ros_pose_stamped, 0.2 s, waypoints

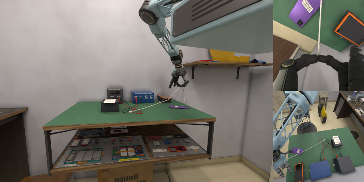R 780 -370 980, 4 -30 -95, 98 20 -2, 0, tips 0 -12 158, 30 108 170, 0 7 162, -30 102 174. Camera -81 423 1076, 92 -38 -12, -38 -92 1
pose: {position: {x: 0.7799, y: -0.3700, z: 0.9797}, orientation: {x: 0.623, y: 0.767, z: -0.103, w: 0.113}}
gripper: {position: 0.0000}
thumb: {thumb_x: 0.0000, thumb_y: -0.0124, thumb_z: 0.1579}
index: {index_x: 0.0303, index_y: 0.1078, index_z: 0.1705}
middle: {middle_x: 0.0000, middle_y: 0.0066, middle_z: 0.1616}
ring: {ring_x: -0.0303, ring_y: 0.1018, ring_z: 0.1741}

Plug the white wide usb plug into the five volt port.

pose: {position: {x: 0.7850, y: -0.3973, z: 0.9715}, orientation: {x: 0.639, y: 0.754, z: -0.111, w: 0.109}}
thumb: {thumb_x: 0.0000, thumb_y: -0.0065, thumb_z: 0.1540}
index: {index_x: 0.0303, index_y: 0.1080, index_z: 0.1704}
middle: {middle_x: 0.0000, middle_y: -0.0044, middle_z: 0.1546}
ring: {ring_x: -0.0303, ring_y: 0.1078, ring_z: 0.1699}
